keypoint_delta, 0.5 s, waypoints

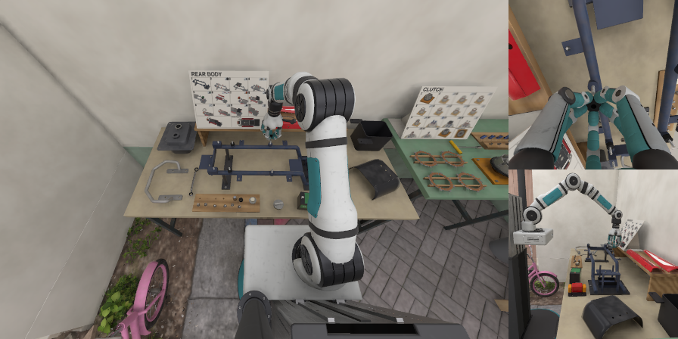R 95 682 662, 0 100 0, -92 0 -39, 18, tips 0 -15 146, 16 -5 144, 11 15 145, -11 16 145, -17 -6 144. Base. Head 0 57. Camera 906, 0 84 54, 100 0 0

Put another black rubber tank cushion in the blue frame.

R502519501486500494513499506t500508496i493502497m494492496r506494496l508501496 B500500500
